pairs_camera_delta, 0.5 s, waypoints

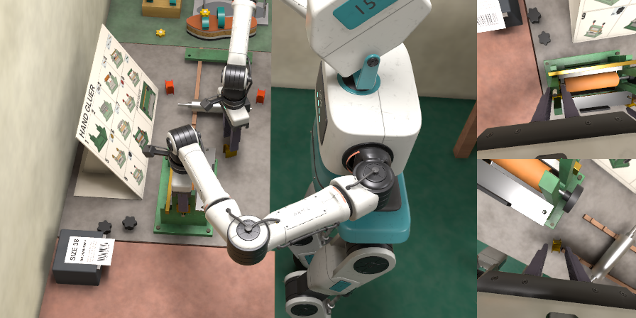R -22 -55 2002, -5 61 79, -35 -75 55, 44. L -142 113 1805, -5 61 79, 3 -79 61, 23. Base. Camera 1616, 5 -61 -79

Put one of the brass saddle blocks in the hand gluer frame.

R: position x=-1 y=+14 z=+18 | L: position x=+0 y=+0 z=+0 rotation rx=+0.0 ry=-0.1 rz=+0.0 grip=+15 | base forward=+0 left=+0 turn_left=+0.0
